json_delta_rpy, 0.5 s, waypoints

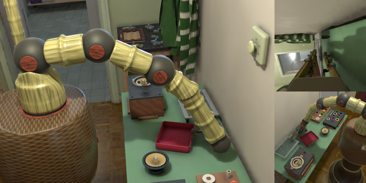R 711 142 39, 11 98 -17, -3 -17 -98, 27. Base. Camera 187 -1089 956, 15 85 -50, 97 -22 -7

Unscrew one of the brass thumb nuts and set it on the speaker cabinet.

{"arm": {"position": {"x": -7.1, "y": -55.4, "z": 17.1}, "rotation": {"roll": -1.2, "pitch": 0.9, "yaw": -0.1}, "grip": 0.21}, "base": {"forward": 0.0, "left": 0.1, "turn_left": 0.0}}
